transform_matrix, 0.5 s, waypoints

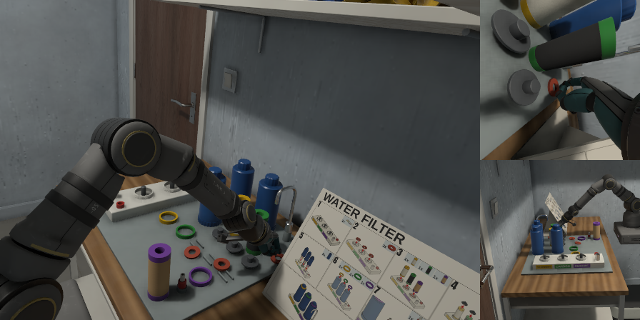R 619 21 40, 19 -40 -90, 93 38 3, 0, tips 27 66 79, 24 92 101, 4 34 54. Base. Camera 71 -414 608, 60 70 -39, 78 -61 12
matrix: -0.328 0.926 0.189 0.619 0.835 0.377 -0.401 0.021 -0.442 0.027 -0.897 0.040; gripper: 0.000; thumb: 0.027 0.066 0.079; index: 0.024 0.092 0.101; middle: 0.004 0.034 0.054
base: 0.000 0.000 0.000

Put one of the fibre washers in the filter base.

matrix: -0.185 0.982 0.043 0.651 0.971 0.189 -0.147 0.039 -0.153 0.015 -0.988 0.062; thumb: 0.028 0.066 0.079
